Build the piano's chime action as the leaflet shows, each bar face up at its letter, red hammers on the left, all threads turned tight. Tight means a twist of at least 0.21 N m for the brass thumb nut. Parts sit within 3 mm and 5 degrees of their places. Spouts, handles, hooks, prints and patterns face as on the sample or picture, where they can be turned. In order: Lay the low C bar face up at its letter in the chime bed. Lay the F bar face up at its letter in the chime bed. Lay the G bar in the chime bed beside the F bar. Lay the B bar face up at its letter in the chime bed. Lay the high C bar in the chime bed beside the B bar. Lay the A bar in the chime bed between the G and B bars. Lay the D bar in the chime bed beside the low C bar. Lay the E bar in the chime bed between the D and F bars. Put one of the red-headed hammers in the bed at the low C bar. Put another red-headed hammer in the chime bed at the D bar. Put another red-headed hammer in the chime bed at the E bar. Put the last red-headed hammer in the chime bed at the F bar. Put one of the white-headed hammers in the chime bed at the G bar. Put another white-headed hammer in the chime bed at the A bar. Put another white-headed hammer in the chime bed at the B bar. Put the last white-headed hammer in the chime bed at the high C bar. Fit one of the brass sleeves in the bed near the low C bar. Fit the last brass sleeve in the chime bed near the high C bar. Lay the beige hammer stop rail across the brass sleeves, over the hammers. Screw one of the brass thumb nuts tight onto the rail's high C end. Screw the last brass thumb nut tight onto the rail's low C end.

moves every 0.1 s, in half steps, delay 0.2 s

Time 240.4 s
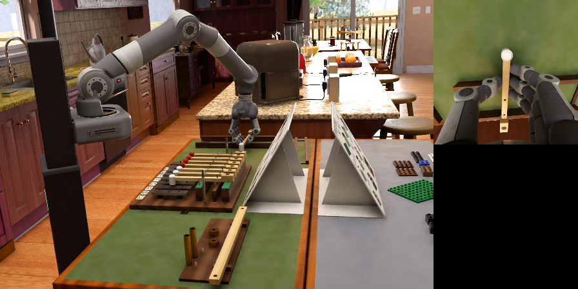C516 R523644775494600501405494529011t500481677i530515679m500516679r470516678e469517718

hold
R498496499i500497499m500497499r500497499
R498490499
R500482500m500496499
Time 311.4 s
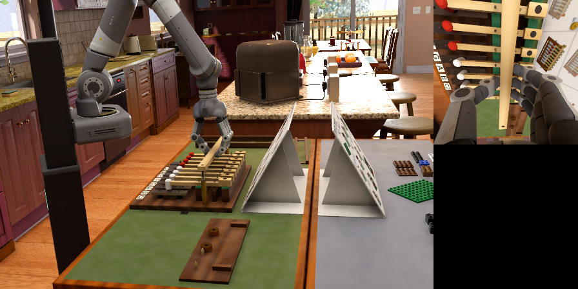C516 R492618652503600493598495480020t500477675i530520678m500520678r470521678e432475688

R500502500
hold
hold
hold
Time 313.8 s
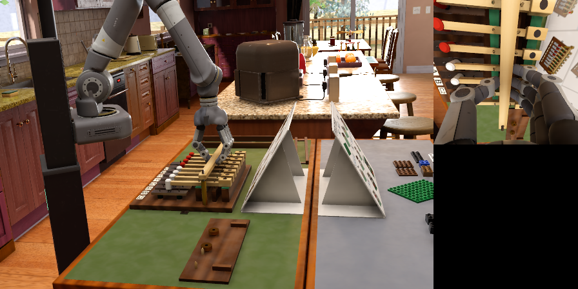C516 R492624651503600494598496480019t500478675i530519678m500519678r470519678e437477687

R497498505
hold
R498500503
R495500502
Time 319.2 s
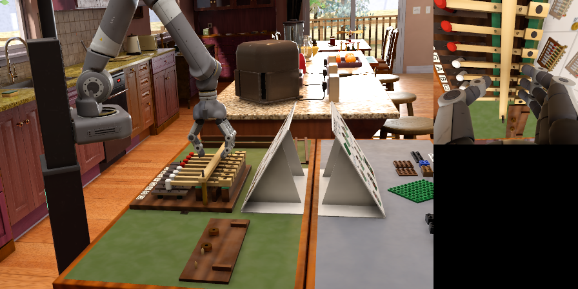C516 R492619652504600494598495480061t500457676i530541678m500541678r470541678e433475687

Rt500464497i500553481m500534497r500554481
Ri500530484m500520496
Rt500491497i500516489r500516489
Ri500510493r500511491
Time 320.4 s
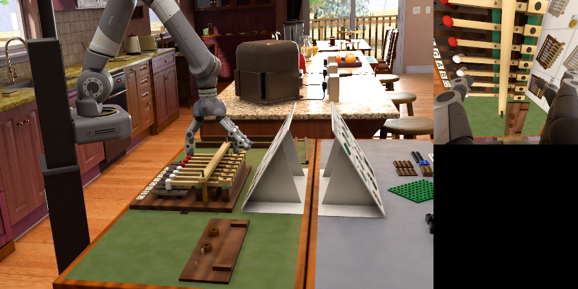C516 R492615648504600494598495483129t500422676i530619662m500574678r470621661e430474685

R499484437502490501500t500507500m500489500
R500488431502488501500t500507500m500489500
R499492428501486503500t500508500m500488500
R498494430499486502500t500509500m500488500
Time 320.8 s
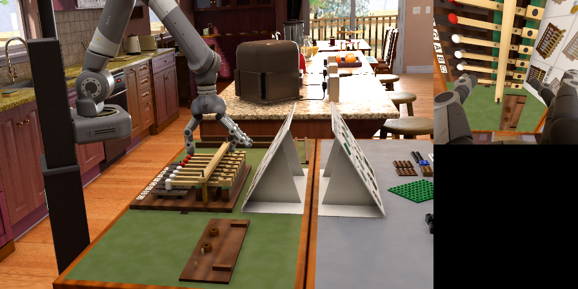C516 R492611637503600495599497489110t500429676i530619662m500561678r470621661e431474681

R498496430500488500500t500509500m500488500
R499498428502488501500t500509500m500488500
R499502428502488501500t500509500m500488500
R499504428500488500500t500510500m500488500
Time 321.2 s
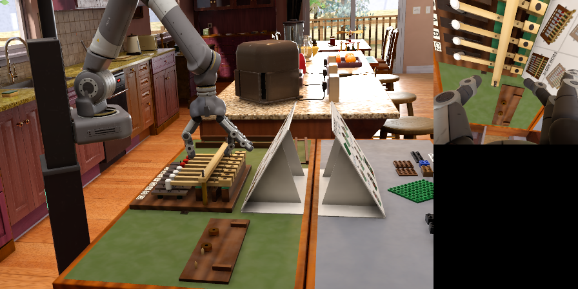C516 R491610620502600497600498500084t500439676i530619662m500546678r470621661e435477672

R497506432500488500500t500509500m500489500
R497508432499486502500t500511500m500494500
R498512430501486503500t500511500m500496500
R500516431502488501500t500512500
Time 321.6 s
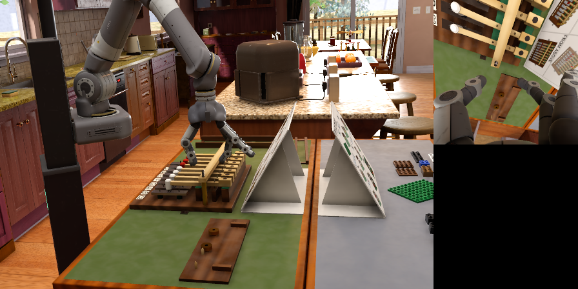C516 R491611606502600498600498509062t500448676i530619662m500533678r470621661e438480666

R500518431500490500500t500512500m500499500
R499520433500488500500t500502499m500497499
R497526436500488500500t500507498i500503497m500488497r500502498
R498532439500490500500t500503500i500506495m500499500r500504496
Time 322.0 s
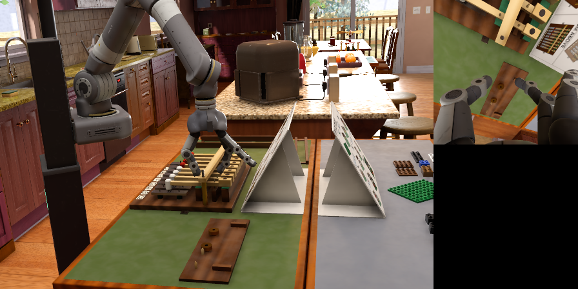C516 R491614591500600499598500519045t500461677i530619662m500529678r470621661e443487656

R499536444500490500500t500509499i500504496m500492498r500502498
R499538449500490500500t500504500i500505496m500507501r500503497
R500542456501492498500t500502500i500503497m500506501
R498542467501494498500r500503497
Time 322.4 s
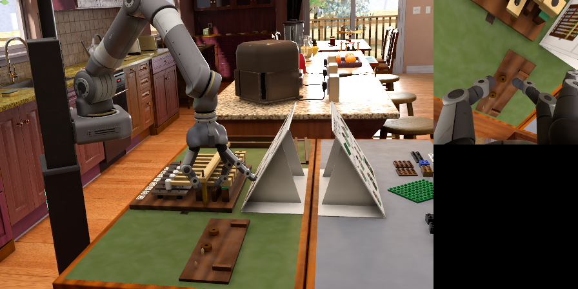C516 R490622576500600500596500528031t500468676i530622660m500522677r470619662e447497642

R498538478498496499500r500503497e514528483
R500532488r500503497
R501528494
R498520495r500505496
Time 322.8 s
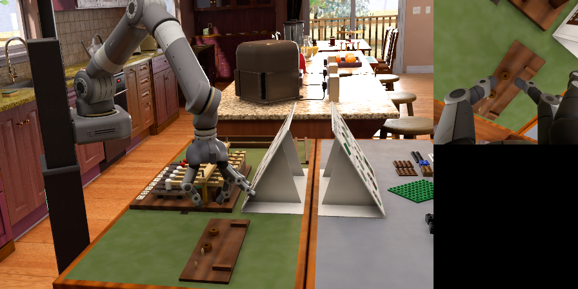C516 R490631569500600500595500532038t500468676i530624657m500529678r470616664e450504637

R499516497500500500500r500506495
R502508501
R502502501r500505496
Rr500505496
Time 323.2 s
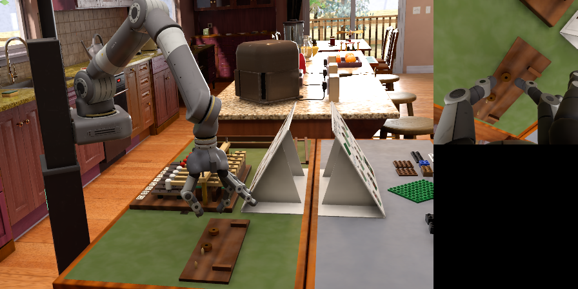C516 R490635568500600500595500532038t500468676i530624657m500529678r470618663e450505636

R500500500r500505496
Rr500503497
hold
Rr500502498
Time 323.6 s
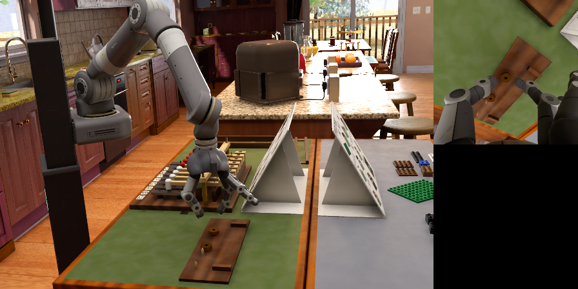C516 R490635568500600500595500532038t500468676i530624657m500529678r470622659e451506636

hold
hold
R501510494
R503522486
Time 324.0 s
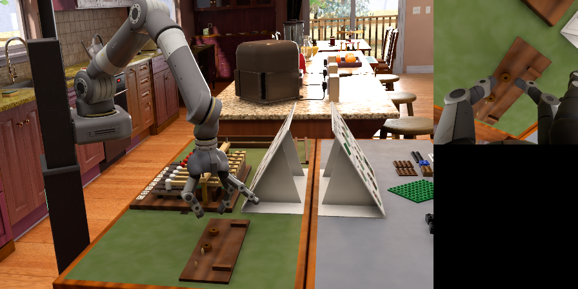C516 R490635568500600500595500532038t500468676i530624657m500529678r470625657e451506636

R505536482
R506542485
R503538490
R500530496
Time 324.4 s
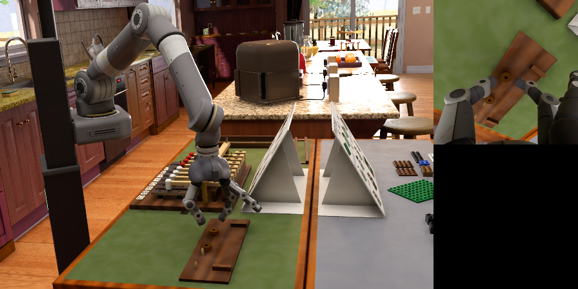C516 R491641565500600500595500532038t500468676i530624657m500529678r470625657e452510633

R498522499
R500514500
R500508500
hold
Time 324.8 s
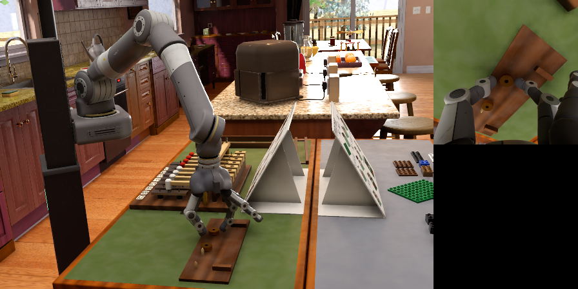C516 R491648564500600500595500532038t500468676i530624657m500529678r470625657e454515630

hold
Rt500504500m500496500
hold
Rt500504500m500495500
Rt500504500m500496500
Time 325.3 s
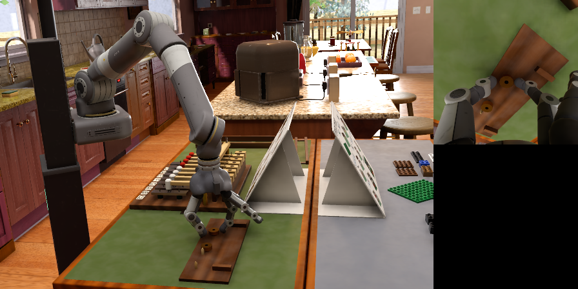C516 R491648564500600500595500532035t500470676i530624657m500528678r470625657e454515630

Rt500504500m500496500
Rt500501500m500498500
Rt500503499i500496504m500494498r500496504
Ri500493506m500493498r500493506
Rt500505499i500493506m500492498r500493506
